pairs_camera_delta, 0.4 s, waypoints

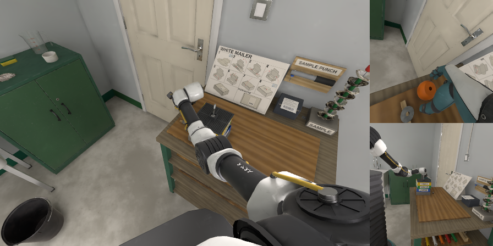R 13 -80 912, 0 66 75, -11 -75 66, 79, tips 15 0 125, 24 94 126, 6 95 126, -10 40 66, -21 39 60. Base. Head -24 49. Camera 694, 0 -65 -76

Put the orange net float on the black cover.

position x=+0 y=+9 z=+11 rotation rx=+0.1 ry=+0.0 rz=+0.0 grip=-13 thumb thumb_x=+0 thumb_y=+7 thumb_z=+0 index index_x=+0 index_y=-6 index_z=+0 middle middle_x=+0 middle_y=-8 middle_z=+0 ring ring_x=+0 ring_y=+0 ring_z=-1 little little_x=+0 little_y=+0 little_z=-1 | base forward=+0 left=+0 turn_left=+0.0
